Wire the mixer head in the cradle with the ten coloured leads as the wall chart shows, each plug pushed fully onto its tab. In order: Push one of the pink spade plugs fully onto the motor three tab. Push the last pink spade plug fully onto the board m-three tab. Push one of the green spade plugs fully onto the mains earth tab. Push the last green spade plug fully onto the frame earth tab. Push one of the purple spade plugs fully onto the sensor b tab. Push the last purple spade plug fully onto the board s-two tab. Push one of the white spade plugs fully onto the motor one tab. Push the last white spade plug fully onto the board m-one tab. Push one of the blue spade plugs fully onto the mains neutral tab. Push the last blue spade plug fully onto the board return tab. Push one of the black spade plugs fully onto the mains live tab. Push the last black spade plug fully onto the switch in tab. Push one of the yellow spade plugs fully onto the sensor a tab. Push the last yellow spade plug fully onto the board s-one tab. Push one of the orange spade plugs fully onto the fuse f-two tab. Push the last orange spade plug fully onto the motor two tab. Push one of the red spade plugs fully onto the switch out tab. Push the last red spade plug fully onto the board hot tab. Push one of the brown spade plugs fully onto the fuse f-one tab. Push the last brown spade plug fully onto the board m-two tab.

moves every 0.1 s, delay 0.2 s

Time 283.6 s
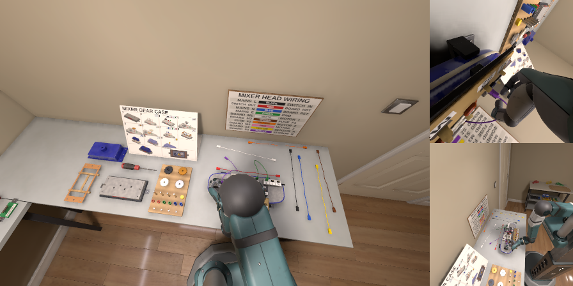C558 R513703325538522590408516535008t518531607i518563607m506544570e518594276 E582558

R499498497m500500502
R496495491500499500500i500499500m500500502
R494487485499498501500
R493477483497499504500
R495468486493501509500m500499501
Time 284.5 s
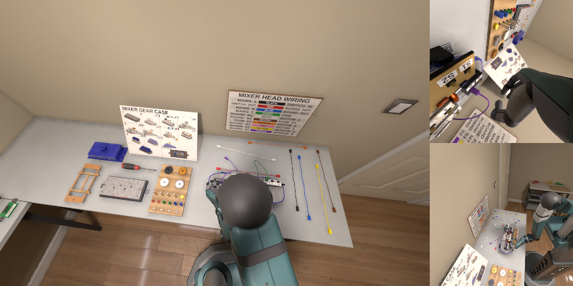C558 R509689318535536586407508535008t518530606i518564608m506543574e517576269 E582558

R502481505484516524500
R502485505484516523500
R502486505485516521500
R502487505487516519500
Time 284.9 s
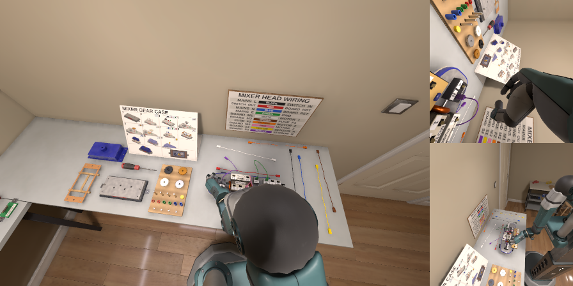C558 R510679318532571563419486557008t518530606i518563608m506543574e523554255 E582558

R502488505489515517500
R502490504490514515500
R502491503491512513500
R502492503493511511500
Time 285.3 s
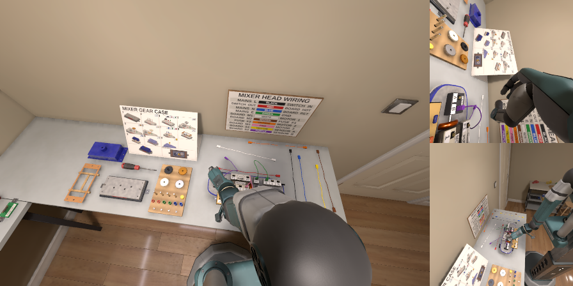C558 R510674319522588542439479576008t518530606i518563608m506543574e526548249 E582558

R502494502494509509500
R501496502495507507500
R501497501497505505500
R501498501498504503500
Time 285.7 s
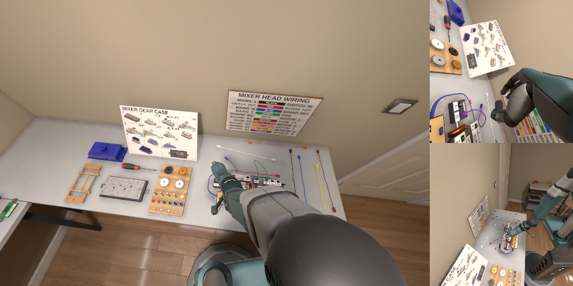C558 R510671320514594531453479586008t518530606i518563608m506543574e528546247 E582558

hold
hold
R500500499500500500500
hold
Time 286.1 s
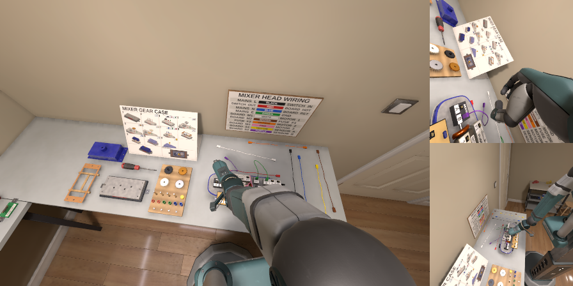C558 R510671320510596527459480589008t518530606i518563608m506543574e528545246 E582558

B498500498
B491500493
B481500484
B470501475
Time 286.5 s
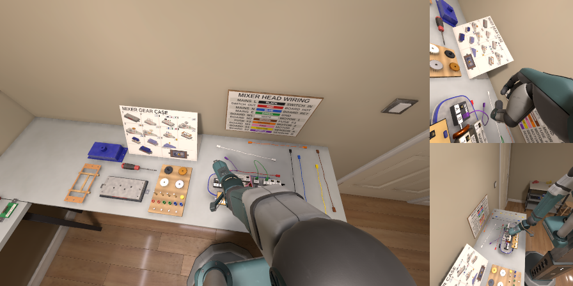C558 R510671320510596526459480589008t518530606i518563608m506543574e528545246 E582558

R499499500 B460501466
B451502460
B444502454
B439503450
